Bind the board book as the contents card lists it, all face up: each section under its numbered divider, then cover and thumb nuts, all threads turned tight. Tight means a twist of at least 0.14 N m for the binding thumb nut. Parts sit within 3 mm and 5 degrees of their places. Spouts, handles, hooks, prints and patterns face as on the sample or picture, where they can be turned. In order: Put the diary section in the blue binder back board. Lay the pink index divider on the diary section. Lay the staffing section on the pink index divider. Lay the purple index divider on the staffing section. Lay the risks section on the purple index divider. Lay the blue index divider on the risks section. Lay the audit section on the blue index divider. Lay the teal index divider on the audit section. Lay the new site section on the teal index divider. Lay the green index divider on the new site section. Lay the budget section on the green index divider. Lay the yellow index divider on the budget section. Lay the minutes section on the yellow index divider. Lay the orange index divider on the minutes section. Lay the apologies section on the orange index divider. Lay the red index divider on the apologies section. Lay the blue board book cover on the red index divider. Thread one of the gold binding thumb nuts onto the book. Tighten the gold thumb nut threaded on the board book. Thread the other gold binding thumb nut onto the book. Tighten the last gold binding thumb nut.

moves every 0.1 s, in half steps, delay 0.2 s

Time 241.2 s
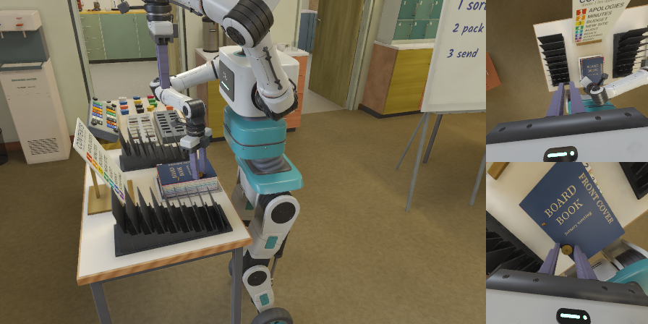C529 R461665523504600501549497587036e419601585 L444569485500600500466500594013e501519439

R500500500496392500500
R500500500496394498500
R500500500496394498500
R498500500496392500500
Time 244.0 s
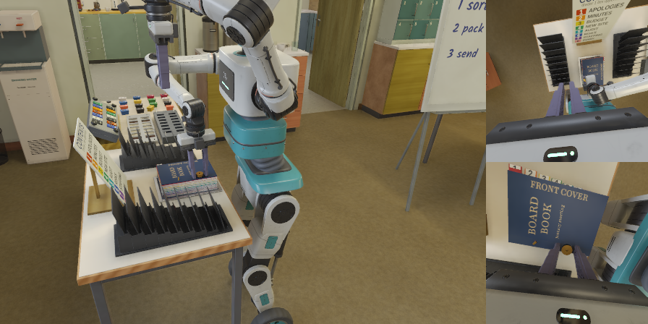C529 R461665523504600501591496540036e416577581 L444569485500600500466500594013e501518439

R500500500500500500464
hold
hold
hold
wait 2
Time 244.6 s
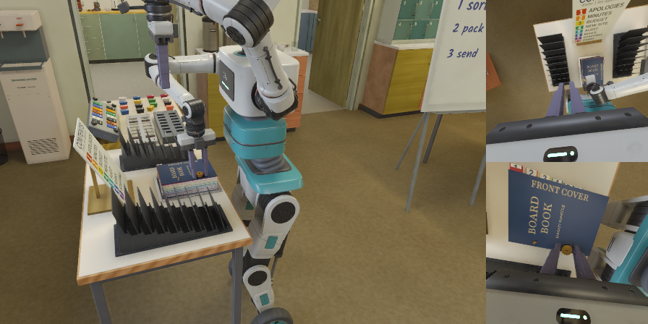C529 R461665522504600501591496540026e416577580 L444569485500600500466500594013e501518439

R500500500500524500500e502494498
R500500500502568500500
R500500500504598500500
R500500500504606500500
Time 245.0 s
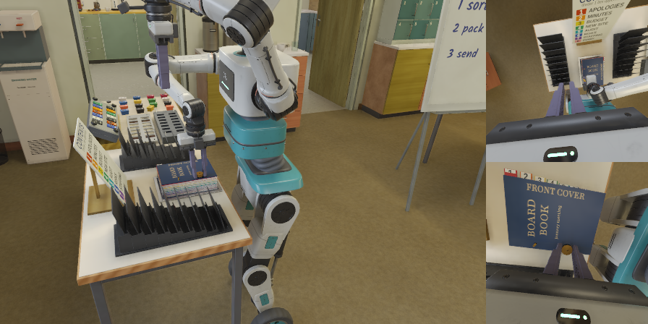C529 R461665522504600500594496533026e416576580 L444569485500600500466500594013e501518439

R500500500504608500500
R500500500504608500500
R500500500504608500500
R500500500504608500500
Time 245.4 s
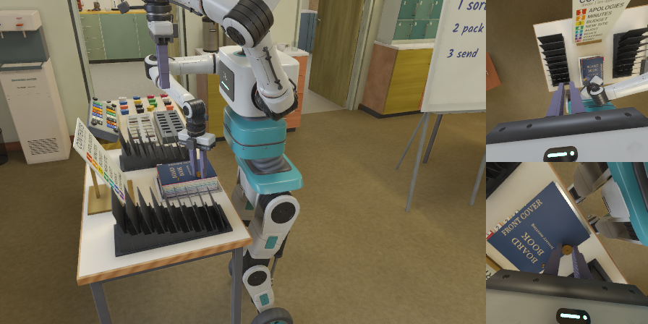C529 R461665522503600500585498448026e416578581 L444569485500600500466500594013e501518439

R500500500504608500500
R500500500504608500500
R500500500504608500500
R500500500504608500500
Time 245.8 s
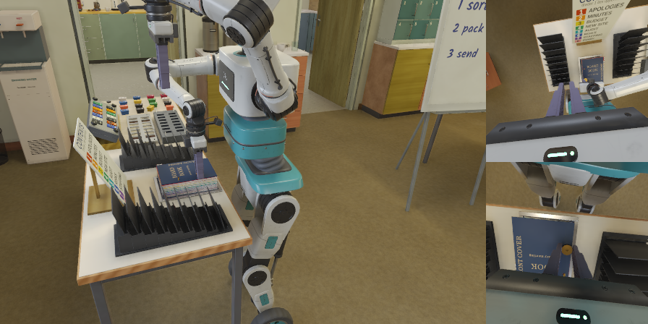C529 R461665522503600500529500404026e416581582 L444569485500600500466500594013e501518439

R500500500504606500500
R500500500504606500500e500506502
R500500500504608500500
R500500500506608501500
